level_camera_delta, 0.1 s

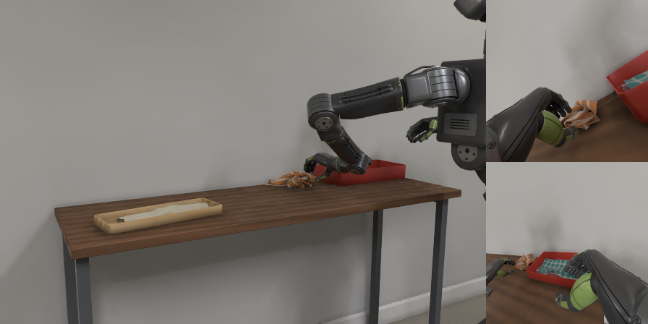R 685 187 1796, -72 64 -27, -45 -13 88, 45, tips 15 17 124, 21 77 126, 4 77 125, -13 78 121, -27 79 110. L 274 317 1708, -43 72 54, 45 69 -56, 28, tips 15 -25 124, 21 -68 125, 4 -68 125, -12 -69 121, -27 -71 109. Base. Camera 376, 0 16 99, 100 0 0

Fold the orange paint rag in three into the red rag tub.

R500500500500500500501t500500500i500500500m500500500r500500500l500500500 L496509508500500500501t500500500l500500500 B500500500
